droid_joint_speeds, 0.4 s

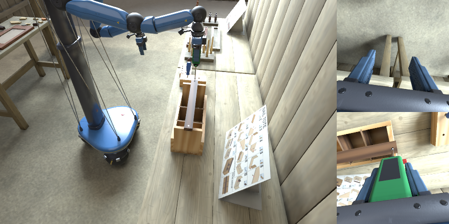R joints -3 67 39 0 -104 3, 749 -181 385, 4 0 -100, 0 100 0, 46. L joints 5 -21 131 0 -103 -5, 322 239 160, 12 2 -99, 0 100 2, 65. Torso joints 756. Base. Camera 780 -1255 993, -13 71 -69, 99 17 -1

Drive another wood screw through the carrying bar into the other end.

[0.00, 0.01, -0.07, 0.00, 0.05, 0.00, 0.61, 0.00, 0.01, -0.01, 0.00, 0.00, 0.00, 0.31, 0.000, 0.000, 0.000, 0.000]
